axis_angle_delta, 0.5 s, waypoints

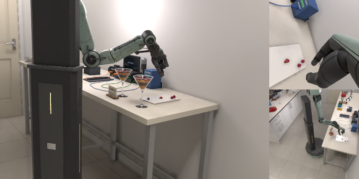R 300 -497 182, -3 -36 -93, 99 -12 1, 12, tips 19 34 149, 20 78 150, 8 52 89, -13 48 79. Base. Camera -1435 -651 478, 96 18 -23, 19 -98 5

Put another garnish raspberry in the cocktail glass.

position: 10.2 -8.2 -12.0; rotation: -0.53 -0.02 0.85 16.3; gripper: 1.2; thumb: 0.0 0.1 0.0; index: 0.0 0.0 0.0; middle: 0.0 0.0 0.0; ring: 0.0 0.0 -0.1
base: 0.0 0.0 0.0
